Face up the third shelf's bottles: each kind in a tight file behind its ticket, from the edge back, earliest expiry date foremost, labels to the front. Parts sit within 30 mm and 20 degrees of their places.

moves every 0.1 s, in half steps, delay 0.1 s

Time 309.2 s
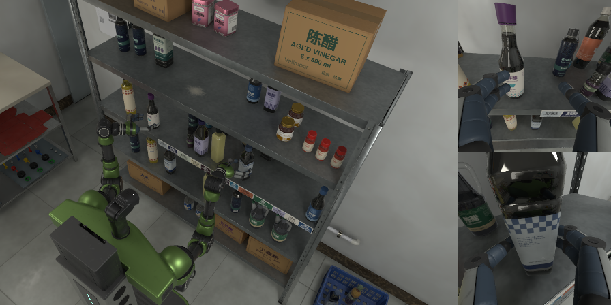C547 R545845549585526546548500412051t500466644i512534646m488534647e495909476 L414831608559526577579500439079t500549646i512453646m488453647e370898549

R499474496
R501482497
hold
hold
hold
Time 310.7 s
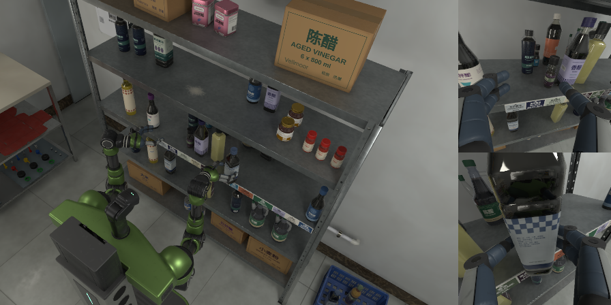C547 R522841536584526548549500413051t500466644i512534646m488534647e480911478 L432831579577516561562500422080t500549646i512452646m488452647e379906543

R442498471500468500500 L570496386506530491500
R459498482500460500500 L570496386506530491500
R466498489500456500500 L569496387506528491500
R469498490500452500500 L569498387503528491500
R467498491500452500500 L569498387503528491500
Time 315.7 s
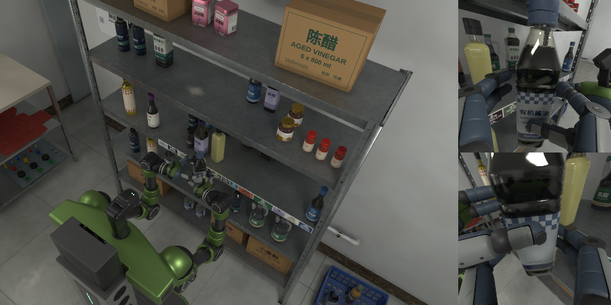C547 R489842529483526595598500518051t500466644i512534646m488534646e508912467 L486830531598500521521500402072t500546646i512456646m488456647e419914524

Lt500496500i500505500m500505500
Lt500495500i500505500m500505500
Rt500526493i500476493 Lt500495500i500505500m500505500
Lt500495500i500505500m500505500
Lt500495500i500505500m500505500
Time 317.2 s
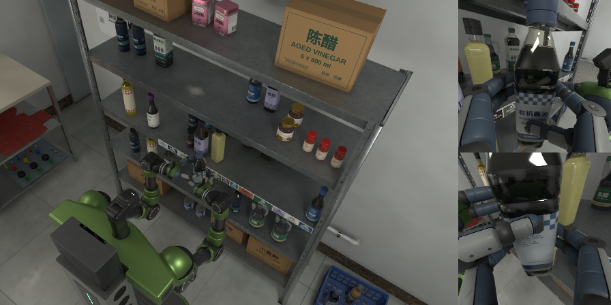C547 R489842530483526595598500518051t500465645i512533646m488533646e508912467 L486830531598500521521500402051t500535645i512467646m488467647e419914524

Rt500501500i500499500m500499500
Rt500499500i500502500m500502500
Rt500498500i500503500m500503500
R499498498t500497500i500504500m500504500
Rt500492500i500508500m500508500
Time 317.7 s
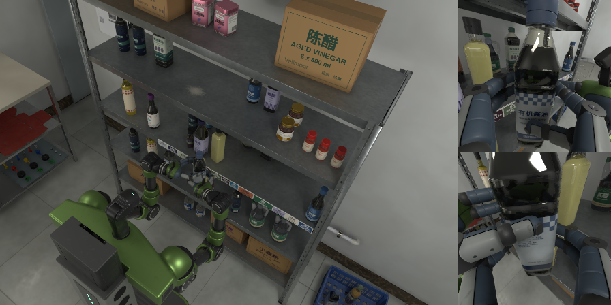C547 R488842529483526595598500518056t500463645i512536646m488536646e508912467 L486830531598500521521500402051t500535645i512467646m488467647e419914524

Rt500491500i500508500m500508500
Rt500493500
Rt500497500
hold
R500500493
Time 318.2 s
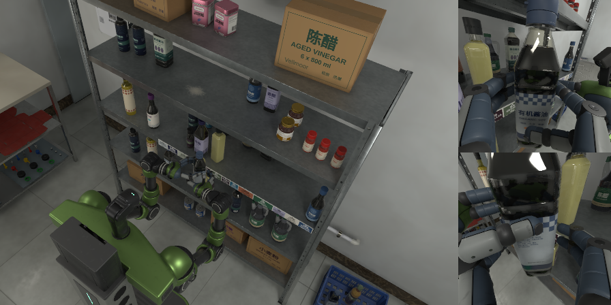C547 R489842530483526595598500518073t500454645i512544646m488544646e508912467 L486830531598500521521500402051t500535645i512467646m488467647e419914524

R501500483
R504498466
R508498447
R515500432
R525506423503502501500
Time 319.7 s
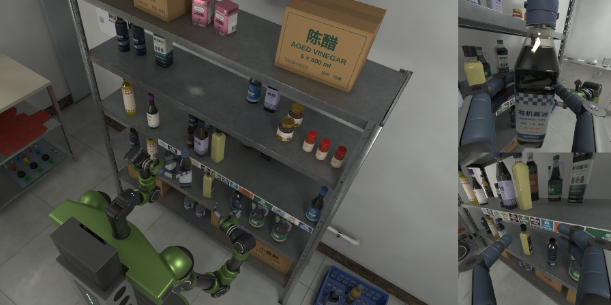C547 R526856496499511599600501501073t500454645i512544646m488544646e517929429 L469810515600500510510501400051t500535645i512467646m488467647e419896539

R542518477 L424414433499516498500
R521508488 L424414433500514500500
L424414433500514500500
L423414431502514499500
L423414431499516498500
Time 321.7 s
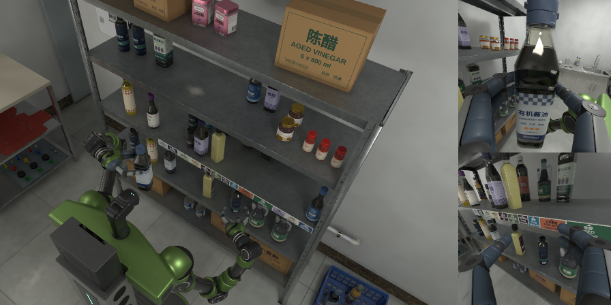C547 R534859493503509600600500497073t500454645i512544646m488544646e515932423 L433770482599500485485500401051t500535645i512467646m488467646e380837561

hold
hold
B499505500
B498514500
B497524500
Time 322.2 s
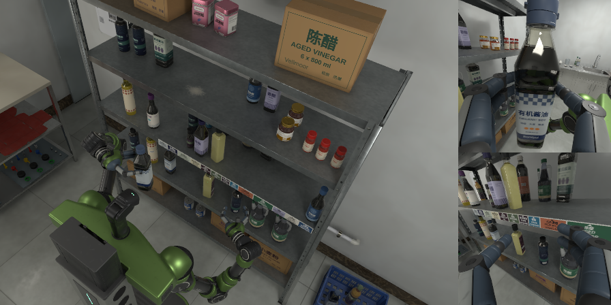C547 R533860493503508600600501497073t500454645i512544646m488544646e514932423 L433770482599500485485500401051t500535645i512467646m488467646e380837561

B496534500
B495543501
R496498501 B494551501
B493558501
B492563501
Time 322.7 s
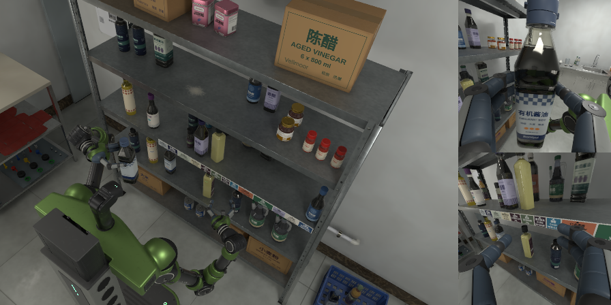C547 R514859503503509600600500497073t500454645i512544646m488544646e498932432 L414770492599500485485500401051t500535645i512467646m488467646e363837570

B492568501
B492571501
B491573501
B491572501
B491571501
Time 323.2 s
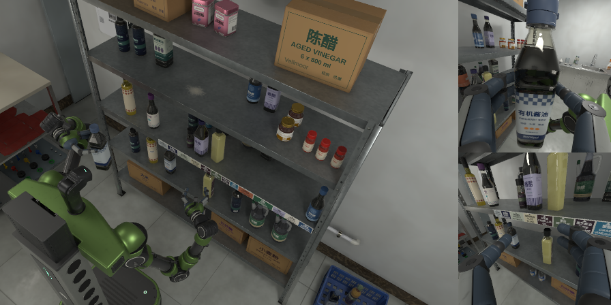C547 R482859520503509600600500497073t500454645i512544646m488544646e467932448 L381770508599500485485500401051t500535645i512467646m488467646e332837585

B492569501
B492565501
B493559501
B494552501
B495544501
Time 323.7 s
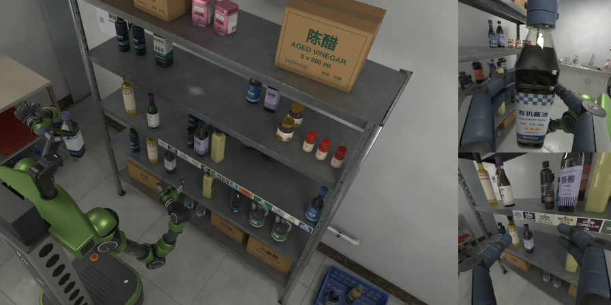C547 R451859535502509600600500498073t500454645i512544646m488544646e436932464 L350770523599500486486500401051t500535645i512467646m488467646e300837601

B496536500
B497526500
B498516500
hold
hold
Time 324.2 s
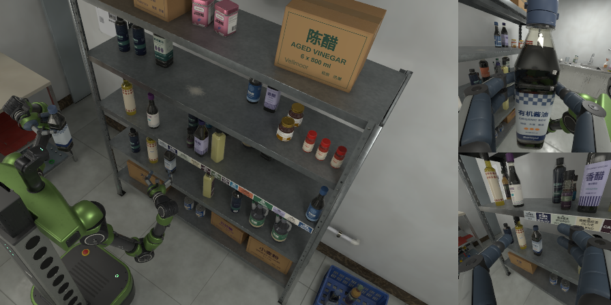C547 R438859542502509600600500498073t500454645i512544646m488544646e420932471 L337770530599500486486500401051t500535645i512467646m488467646e285837608

hold
hold
Lt500472493i500524493
hold
hold
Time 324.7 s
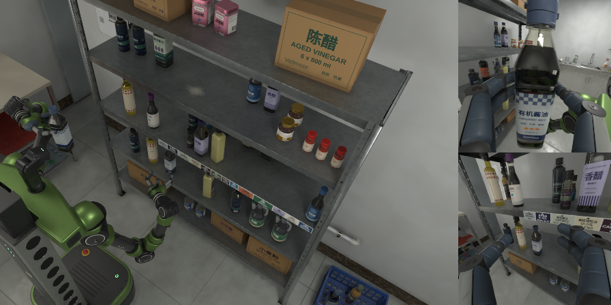C547 R439859541502509600600500498073t500454645i512544646m488544646e420932471 L338770529599500486486500401051t500535645i512467646m488467646e285837608

hold
R500498507500506500500t500505500i500495500m500495500 L497506509500498500500
R499496520500512500500 L493518526500494500500
R496492541502522499500t500505500i500495500m500495500 L488538555500488500500
R493490559502532499500t500504500 L484554578500482500500
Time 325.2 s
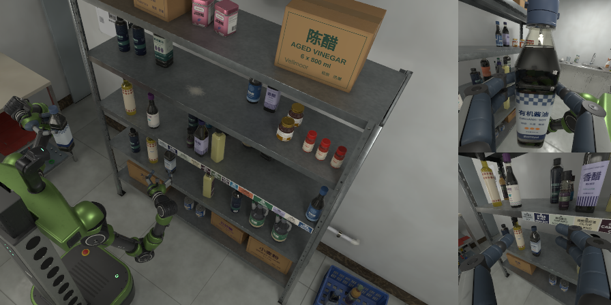C547 R439859543506509599600500494066t500458645i512540646m488541646e420932472 L338772532599500488488500401051t500536645i512467646m488468646e283839608

R495486573503540501500t500512498i500491499m500491499 L480568597500478500500
R495486580503544501500t500505500i500496500m500496500 L478574605500474500500
R496484582504546499500t500499500i500501500m500501500 L479576607500474500500
R494484583503548498500i500504501m500504501 L480576609500474500500
R495484580503548498500 L482578607500474500500
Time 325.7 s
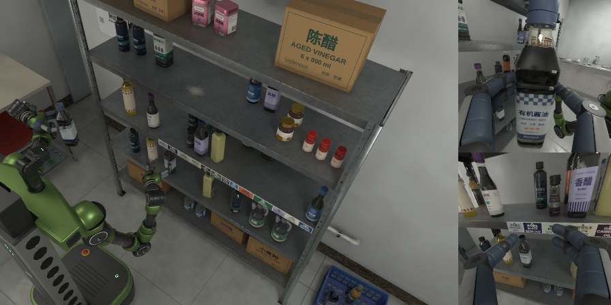C547 R439856562538507592592500462058t500462645i512537646m488537646e411933483 L333789556600500506506500400051t500536645i512467646m488468646e271866607

R492484579502548499500 L482578607501474502500
R487486571502548499500 L481578606501474502500
R479486559502548499500 L481576606501474502500
R470486546503548498500 L481576606500474500500
R463484534503548498500 L482576607500474500500
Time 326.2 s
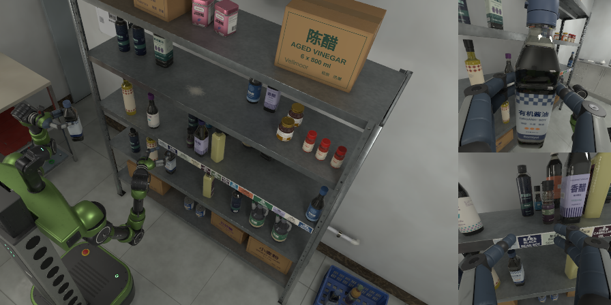C547 R437854575565506576576500435061t500461645i512539647m488539647e401932495 L330804578597500523523500403051t500536645i512467646m488468646e268886600

R458484527503546498500 L482576607500476500500
R459486525502546499500 L482576607501476502500
R460486524501548497500 L484574604501476502500
R462484525501548497500 L484568596501476502500
R461484528501548497500 L487554575500480500500
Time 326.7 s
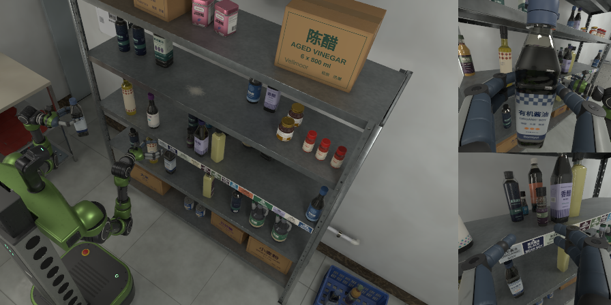C547 R429851582587504549549500413061t500461645i512539647m488539647e386929505 L326821602592499540540500408051t500536645i512467646m488468646e269905589

R463484531502548496500 L492536553498486501500
R464484533502548496500 L496518527
R467486534501548497500
R470484539501546497500 L499498498500498500500
R475484543501546497500
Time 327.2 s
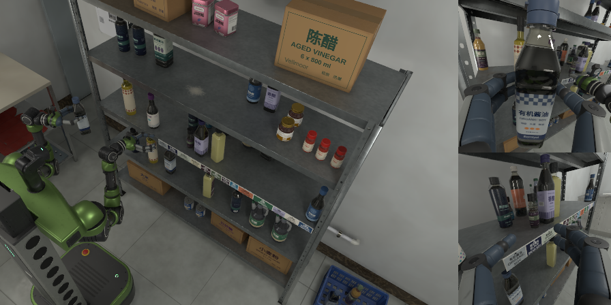C547 R421848588599502516516500401061t500461645i512539647m488539647e373921516 L324828612588500547547500412051t500536645i512467646m488468646e270912584

R485484543501542497500
R500486540501538497500
R524490530502526499500 L502496496
R549494520502516499500
R569496510
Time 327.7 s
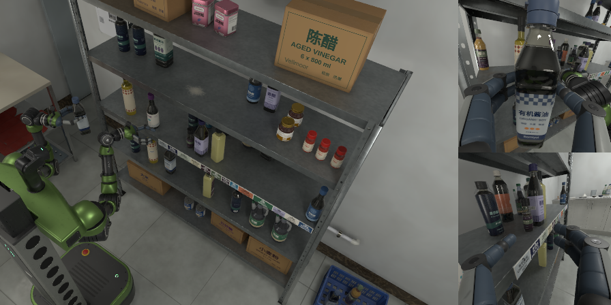C547 R422846597599500488488500401061t500461645i512539647m488539647e370909528 L324828612588500547547500412051t500536645i512467646m488468646e270912584

R578498506500502500500
R583498503
R583498503
R582498501
R575498501
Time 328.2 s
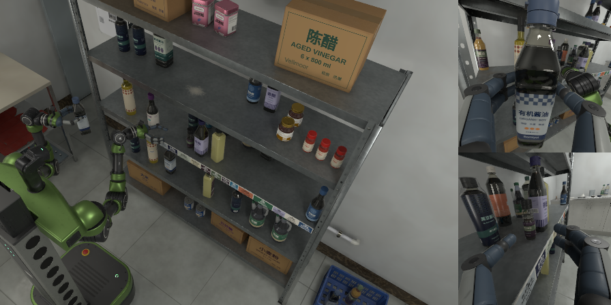C547 R438845599599500487487500401061t500461645i512539647m488539647e378908529 L324828612588500547547500412051t500536645i512467646m488468646e270912584

R559498499
R540498500
R523498499
hold
hold
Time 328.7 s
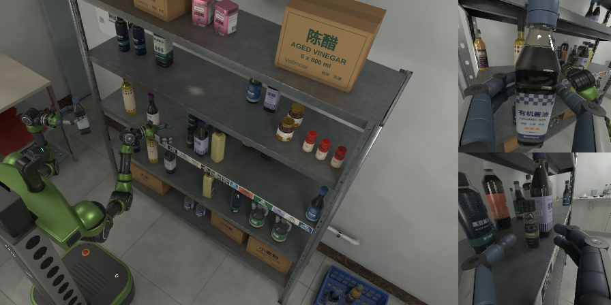C547 R448845600599500487487500401061t500461645i512539647m488539647e384907529 L324828612588500547547500412051t500536645i512467646m488468646e270912584

hold
hold
hold
R502498496 L502494496
hold
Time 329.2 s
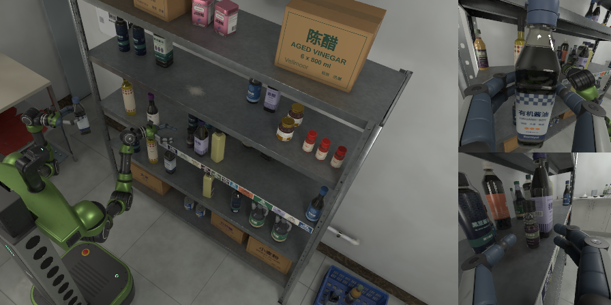C547 R448845600599500487487500401061t500461645i512539647m488539647e384907529 L324828612588500547547500412051t500536645i512467646m488468646e270912584

hold
R501498494 L501496494
hold
hold
hold
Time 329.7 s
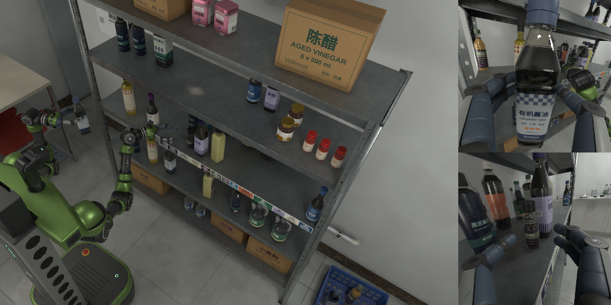C547 R448845599599500487487500401061t500461645i512539647m488539647e384907529 L324828612588500547547500412051t500536645i512467646m488468646e270912584

R511500498
R521500498
R539498498
R555498500500498500500
R565498498
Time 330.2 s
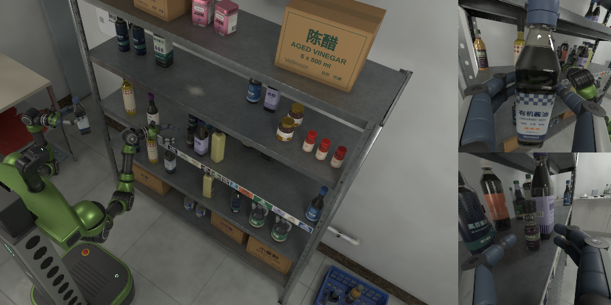C547 R452846600599500487487500401061t500461645i512539647m488539647e386907529 L324828612588500547547500412051t500536645i512467646m488468646e270912584

R568498498
R562498495
R553496494
R547498491
R542498491
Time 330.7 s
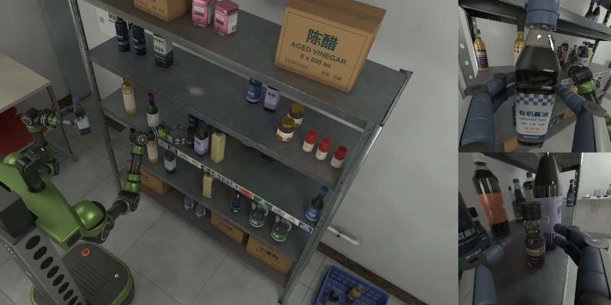C547 R465845600599500488488500401061t500461645i512539647m488539647e393906529 L324828612588500547547500412051t500536645i512467646m488468646e270912584

R533498492
R523498495
R513498494
hold
hold
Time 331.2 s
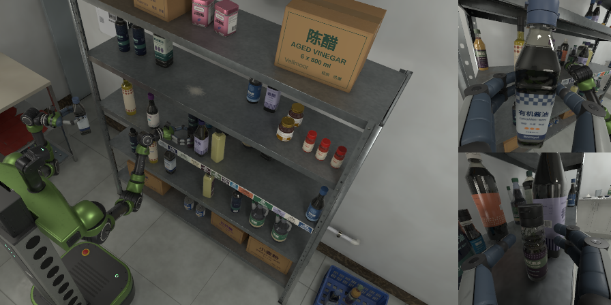C547 R471845599599500488488500401061t500461645i512539647m488539647e397905528 L324828612588500547547500412051t500536645i512467646m488468646e270912584

R501500497t500504501i500496500m500496500
Rt500505501i500495500m500495500
Rt500505500i500495500m500495500
Rt500505500i500495500m500495500
Rt500506500i500495500m500495500
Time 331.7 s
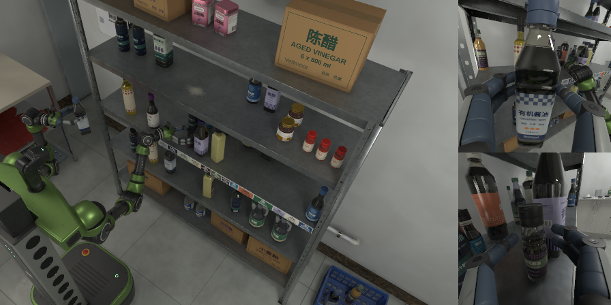C547 R471846599599500488488500401051t500466646i512534647m488534647e397905528 L324828612588500547547500412051t500536645i512467646m488468646e270912584

Rt500505500i500495500m500495500
Rt500505500i500495500m500494500
Rt500505500i500495500m500494500
Rt500505500i500494500m500494500
Rt500505500i500494500m500494500
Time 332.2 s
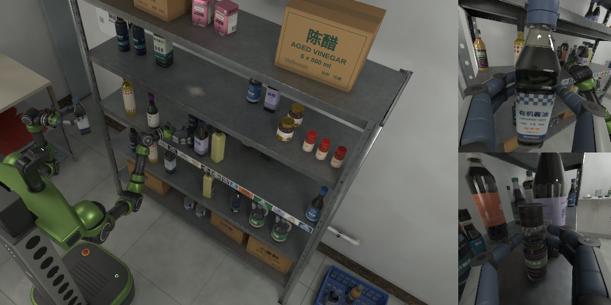C547 R471846599599500488488500401037t500473646i512527647m488527647e397905528 L324828612588500547547500412051t500536645i512467646m488468646e270912584

Rt500500499i500494500m500494500
Rt500499500i500494500m500499500
Ri500494500m500500499
Ri500494500
Rt500505499i500497499m500495499
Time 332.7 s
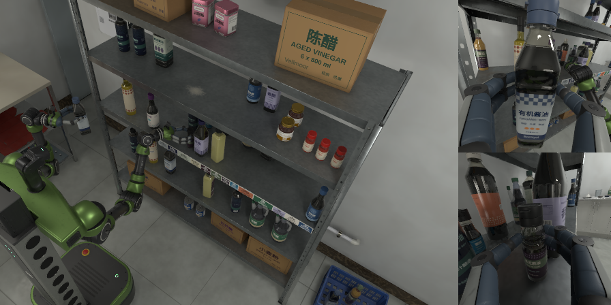C547 R471846599599500488488500401032t500473646i512520647m488524647e397905528 L324828612588500547547500412051t500536645i512467646m488468646e270912584

Rt500511497i500494497m500490498
Rt500516495i500490496m500487497
Rt500516494i500488495m500487496
Rt500516495i500488496m500486496
R501494497t500516495
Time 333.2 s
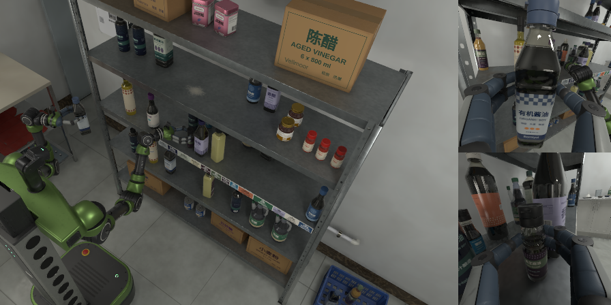C547 R471845599599500488488500401029t500475645i512519647m488522647e397905528 L324828612588500547547500412051t500536645i512467646m488468646e270912584

R501488497i500487496
R501480497
R499472496t500517494i500487495m500485495
R499472496
R499476496
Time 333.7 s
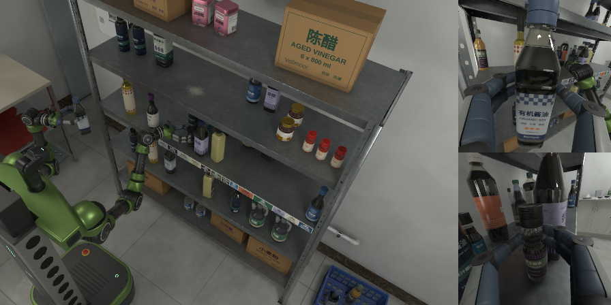C547 R471843599599500488488500401028t500476645i512519647m488523647e397904529 L324828612588500547547500412051t500536645i512467646m488468646e270912584

hold
hold
hold
R491496497
R477496498
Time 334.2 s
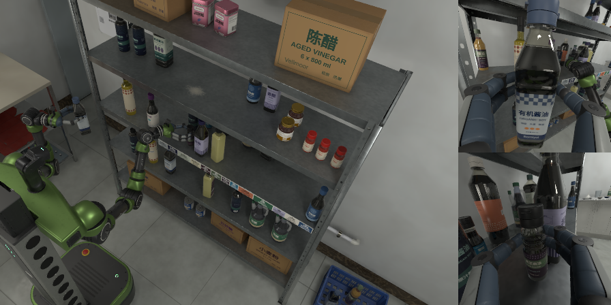C547 R471841599599500488488500401028t500476645i512519646m488523647e398902530 L324828612588500547547500412051t500536645i512467646m488468646e270912584

R452496500
R431498500
R405498498
R386498494
R373496488502500499500
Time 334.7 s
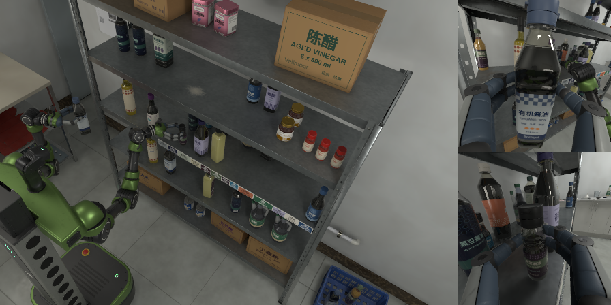C547 R455841599599500488488500401028t500476645i512519646m488523647e389904531 L324828612588500547547500412051t500536645i512467646m488468646e270912584

R366496485
R366498482
R374498480500498500500
R413498469500490500500
R463496458500482500500
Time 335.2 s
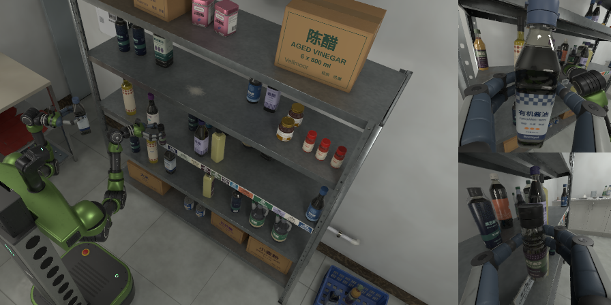C547 R430840597599500489489500401028t500476645i512519646m488523647e376906530 L324828612588500547547500412051t500536645i512467646m488468646e270912584

R530498440500470500500
R580498429500462500500
R610498420500456500500
R620498417500454500500
R622496416502454499500
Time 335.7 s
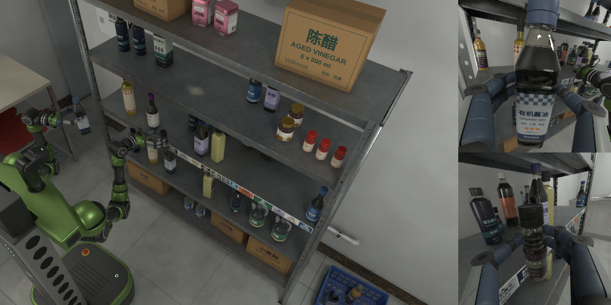C547 R440841585599500514514500401028t500476645i512519646m488523647e381916522 L324828612588500547547500412051t500536645i512467646m488468646e270912584

R620496417502452499500t500516495m500484495
R620496417502452499500
R620496417500452500500
R621496418500452500500
R621498418500452500500
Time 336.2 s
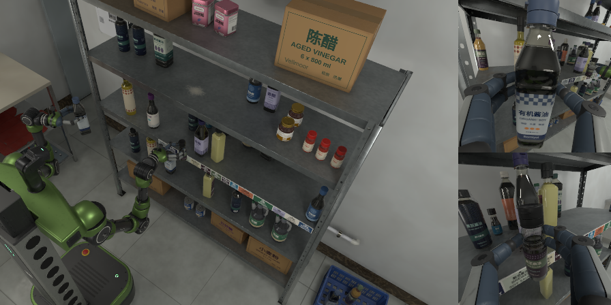C547 R466840568588500547547500412028t500476645i512519646m488522647e407922507 L324828612588500547547500412051t500536645i512467646m488468646e270912584

R623498417500452500500
R623498417500452500500
R623498417501452502500
R623498417501452502500
R623496417501452502500
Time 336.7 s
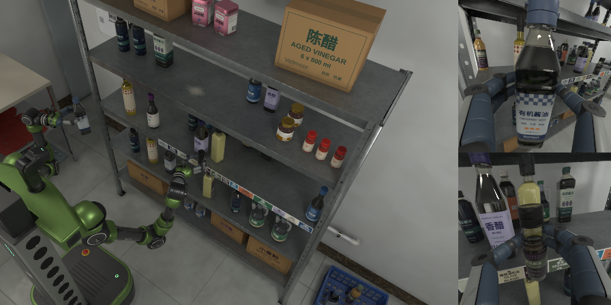C547 R492841553567500574574500433028t500476645i512519646m488522647e433919485 L324828612588500547547500412051t500536645i512467646m488468646e270912584

R623496417500452500500
R619496422502454499500
R610496428502456499500 L499496498
R588496440503466501500
R562494457501476502500
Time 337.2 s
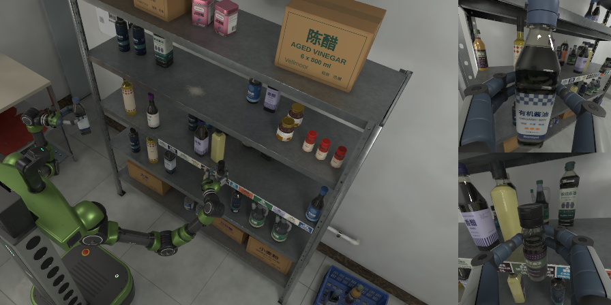C547 R517841537538500592592500462028t500476645i512519646m488522647e452905469 L325828612588500547547500412051t500536645i512467646m488468646e270912584

R532496476
R512496490
hold
R497498499500500500500
hold
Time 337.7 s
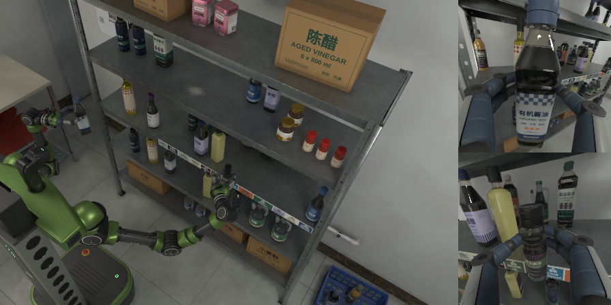C547 R523840533531500595595501469028t500476645i512519646m488522647e458897465 L325828612588500547547500412051t500536645i512467646m488468646e270912584

hold
hold
hold
R497496499 Li500524493m500524493
R496496501
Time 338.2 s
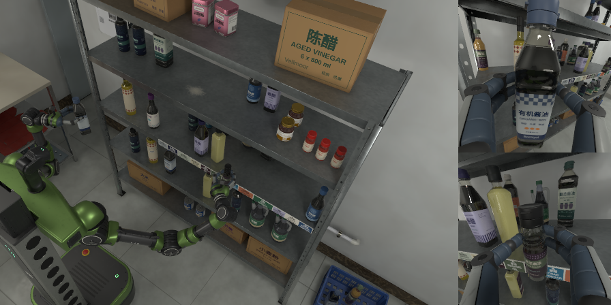C547 R523840533531500595595501469028t500476645i512519646m488522647e458897465 L325828612588500547547500412051t500536645i512467646m488468646e270912584

hold
hold
hold
R503498512
R508498531
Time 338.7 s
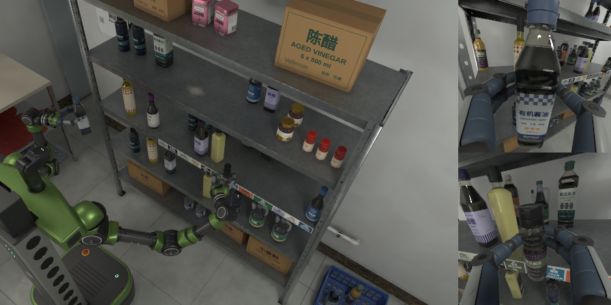C547 R522840533531500595595501469028t500476645i512519646m488522647e458897465 L325828612588500547547500412051t500536645i512468646m488468646e270912584

R517498556
R520498571499500498500
R521500572t500515495i500487496m500483494
R517504563
R515510548 L498496497
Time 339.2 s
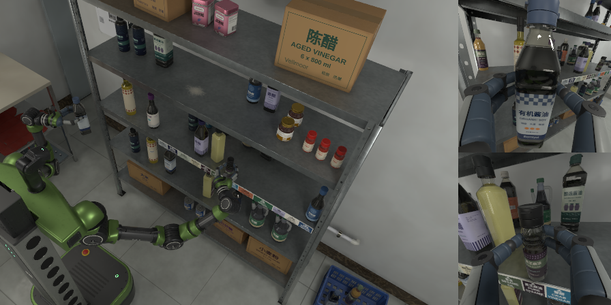C547 R526841546531500595595500469028t500476645i512519646m488522647e459893471 L325828612588500547547500412051t500536645i512468646m488468646e270912584

R510518534
R505520523
R502518513
R501512504
R499508498
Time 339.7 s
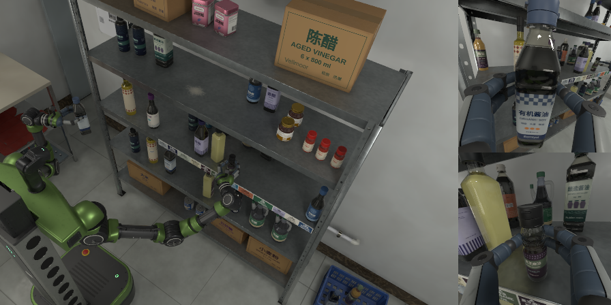C547 R528845552531500595595500469028t500475645i512519646m488522646e459892475 L325828612588500547547500412051t500536645i512468646m488468646e270912584

hold
Rt500512497i500491497m500488496
Rt500504499i500497499m500496499
Rt500499500i500501500m500501500
Rt500498500i500502500m500502500
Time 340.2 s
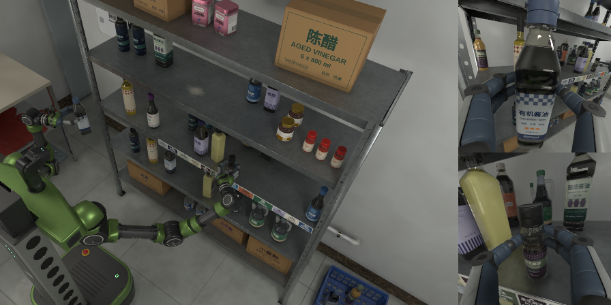C547 R528845552531500595595500469030t500474645i512520647m488523646e458893475 L325828612588500547547500412051t500536645i512468646m488468646e270912584

Rt500497500i500503500m500503500
Rt500496500i500504500m500504500
Rt500488500i500515500m500512500
R499498498t500491500
hold
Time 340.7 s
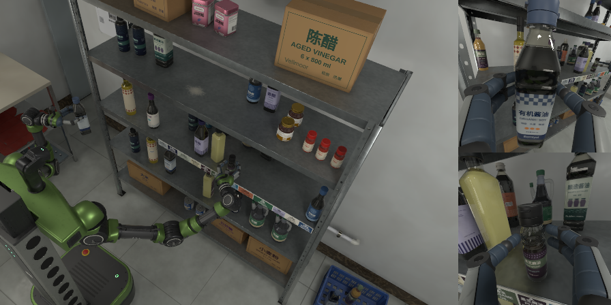C547 R528846552531500595595500469046t500466645i512529647m488530647e458893475 L325828612588500547547500412051t500536645i512468646m488468646e270912584

hold
hold
hold
R495498489
R492498477
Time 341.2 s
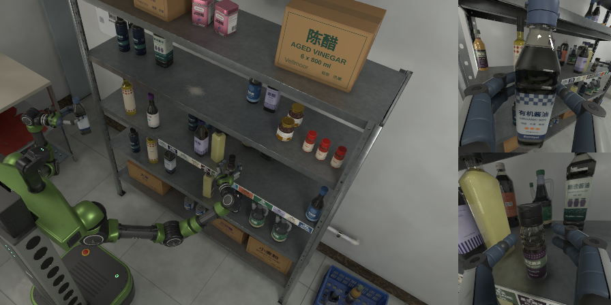C547 R529846552531500595595500469057t500463645i512536647m488536647e458893475 L325828612588500547547500412051t500536645i512468646m488468646e270912584

R484498453
R477498436
R465502425
R454512430
R436526461497502499500
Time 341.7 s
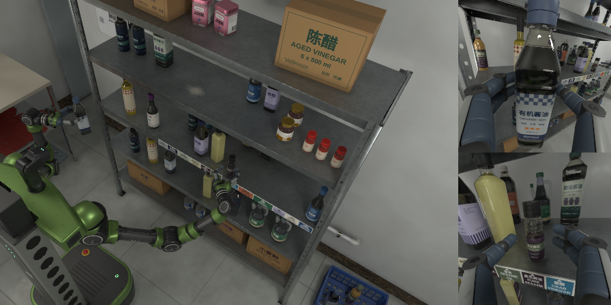C547 R523846540531500595595500469057t500463645i512536647m488536647e456899469 L325828612588500547547500412051t500536645i512468646m488468646e270912584

R420544495496504501500t500496500i500504500m500504500
R407558530494506502500t500489500i500511500m500511500
R403568549494506502500
R400572559494508502500
R399572561494508502500
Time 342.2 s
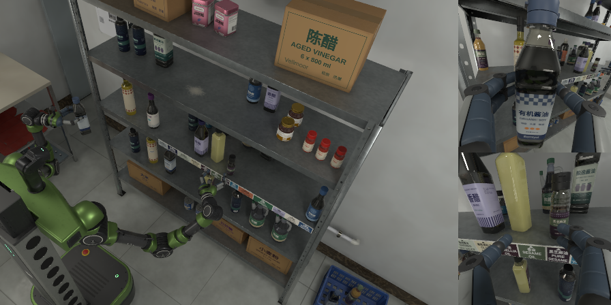C547 R507857544535504594594499465075t500453645i512545647m488545647e446913470 L325828612588500547547500412051t500536645i512468646m488468646e270912584

R399572561493508504500
R399572561493506504500
R399572561493506504500
R399572561494506502500
R401572560494508502500
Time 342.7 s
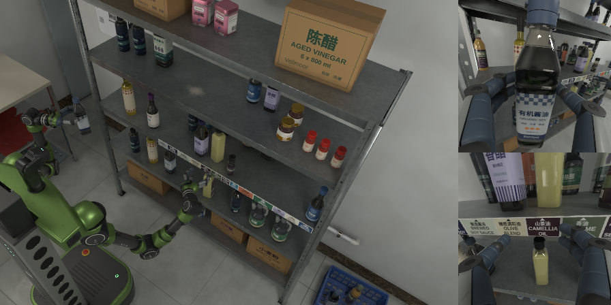C547 R486873557540509591591500460078t500452645i512547647m488547647e426928475 L324828612588500547547500412051t500536645i512468646m488468646e270912584

R398572560494508502500
R400572559493508504500
R398572560493506504500
R401572560493506504500
R401572560495506503500
